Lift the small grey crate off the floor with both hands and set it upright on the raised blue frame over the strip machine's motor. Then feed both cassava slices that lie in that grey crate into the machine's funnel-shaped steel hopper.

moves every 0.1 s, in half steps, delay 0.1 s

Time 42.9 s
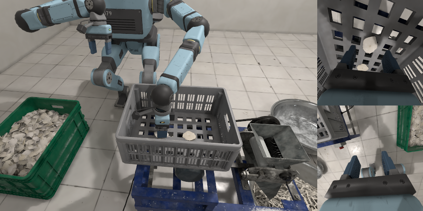C542 R437588431496597474401500513056e346566473 L503644369500600500496500600068e545573456

L504540500500488500500
L502530501
L500518500500498500500
L498508499
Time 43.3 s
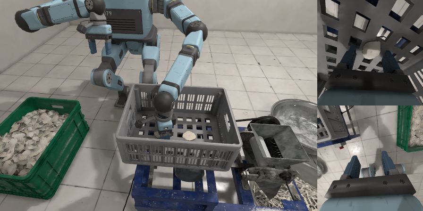C542 R437588431496597474401500513056e346566473 L504652369500600500484500599068e544577456

hold
L499504502500500500460
L499504502500500500460
L500504500500502500460
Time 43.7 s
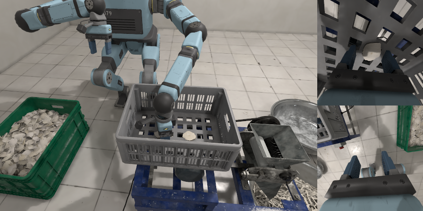C542 R437588431496597474401500513056e346566473 L504652369500600500484500599062e543578456

hold
hold
hold
L507488499498498499500
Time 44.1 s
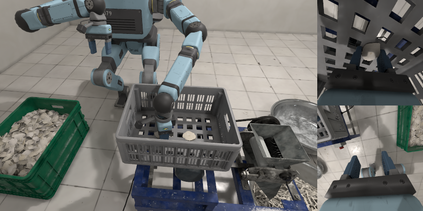C542 R437588431496597474401500513056e346566473 L504652369500600500484500599042e543578456

L514468498496496498500e518472504
L524438496493496497500e530454507
L531418495491494496500e539452512
L537410493491494496500e540450514
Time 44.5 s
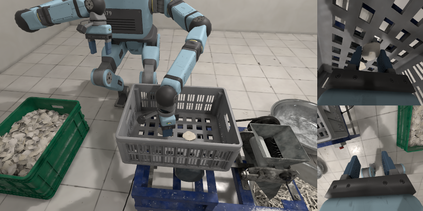C542 R437588431496597474401500513056e346566473 L508643368502600496482505598042e547572457

L539406492491494496500e533444514
L538404494489492495500
L540406495489492495500
L548408492489492495500
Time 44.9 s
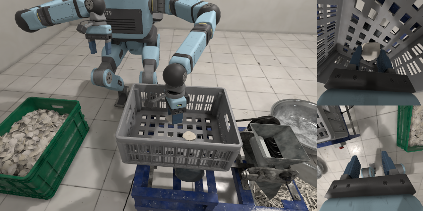C542 R437588431496597474401500513056e346566473 L516622367506599488476513596042e556560461

L556414489486492496500
L568426488483490494500e535462523
L579438487481488493500e539466530
L588452486479488492500e542480529
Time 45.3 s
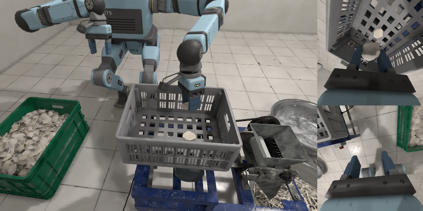C542 R437588431496597474401500513056e346566473 L530604364511597477470526592042e564552466

L598468484478488494500e544492529
L603484484478488494500e542498529
L603494484478488494500e540506528
L601506483478488496500e538514527
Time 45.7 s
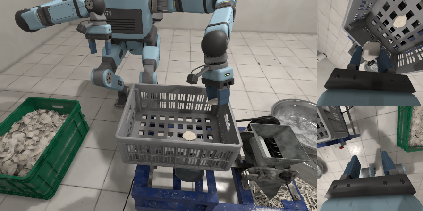C542 R437588431496597474401500513056e346566473 L552597361518591463464541583042e573549472

L603518484478488496500e535516525
L600526485478490496500e532520522
L595534487479490497500e526524519
L590546487481490498500e520530514
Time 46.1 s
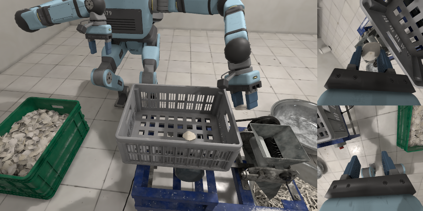C542 R437588431496597474401500513056e346566473 L574601357524583450458555572042e581553478

L586554487482492496500e515532509
L578562488484494497500e509534504
L576568489485494499500e504540497
L574570488485494499500e500542500
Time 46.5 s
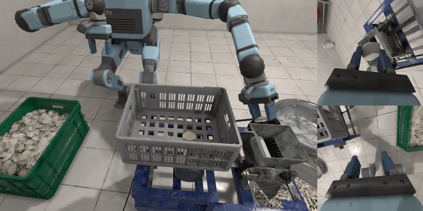C542 R437588431496597474401500513056e346566473 L593614354529576441455565561042e584560480

L571570489486494498500e493546492
L564564490487494499500e487544490
L553556492489496499500e485540489
L538540494492498498500
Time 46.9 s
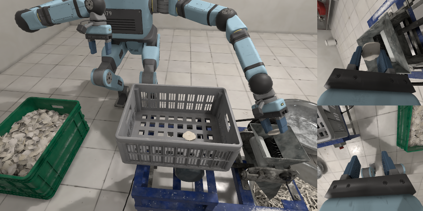C542 R437588431496597474401500513056e346566473 L609629352532569435453571553042e583569478

R500500500 L524526496494498499526
L510514498
L502508501
L500502500
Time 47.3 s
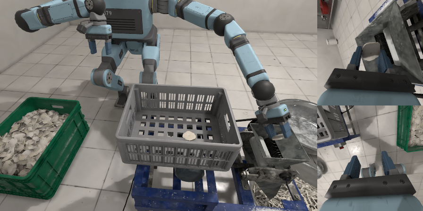C542 R437588431496597474401500513056e346566473 L613634351533567433453573549042e581575477

hold
L498500499
hold
hold
